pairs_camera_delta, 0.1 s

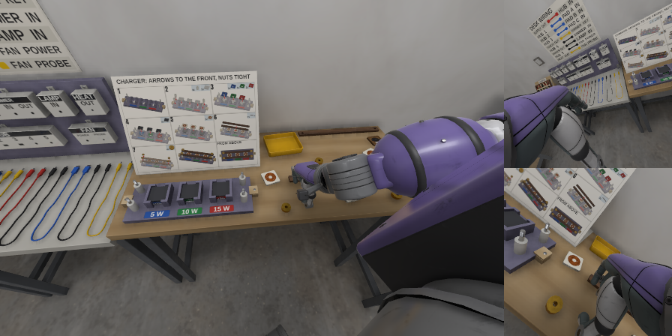R 135 70 546, -1 66 75, -20 -74 65, 34, tips 15 13 110, 15 81 111, 7 43 74, -10 40 66. L -389 182 5, 0 66 75, 53 64 -56, 96, tips 15 12 123, 21 -106 124, 4 -106 125, -13 -107 122. Base. Head -32 49. Camera 501, 0 -66 -75

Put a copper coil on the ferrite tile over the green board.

R: position x=+51 y=-2 z=+8 rotation rx=-0.1 ry=-0.1 rz=-0.6 grip=+1 thumb thumb_x=+0 thumb_y=+0 thumb_z=+1 index index_x=+0 index_y=+0 index_z=+0 middle middle_x=+0 middle_y=+0 middle_z=+0 ring ring_x=+0 ring_y=+0 ring_z=+0 | L: position x=+0 y=+0 z=+0 | head pan=+0.1 tilt=-0.1
